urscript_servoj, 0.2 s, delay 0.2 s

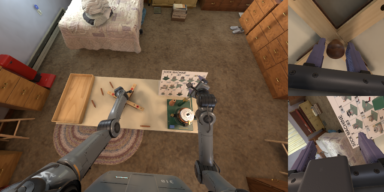R joints -3 13 0 121 3 -66 116, 551 -324 433, 79 -15 -59, -53 31 -79, 94. L joints 29 -11 16 38 34 -59 68, 525 225 75, 0 -1 -100, -96 -29 0, 46. Torso joints 666. Base. Camera 216 4 1013, 36 2 -93, 7 -100 0
servoj([-0.0520, 0.2279, 0.0071, 2.1143, 0.0440, -1.1524, 2.0313]) # right
rq_move(0) # right
servoj([0.5033, -0.1907, 0.2765, 0.6620, 0.5926, -1.0336, 1.1832]) # left
rq_move(131) # left
set_torso([0.666])
set_base([0.000, 0.000, 0.0000])

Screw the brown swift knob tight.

servoj([-0.0530, 0.2271, 0.0081, 2.1144, 0.0426, -1.1520, 2.0314]) # right
servoj([0.5909, -0.2382, 0.4777, 0.5718, 0.7473, -0.8860, 1.6739]) # left
set_base([0.000, 0.000, 0.0001])
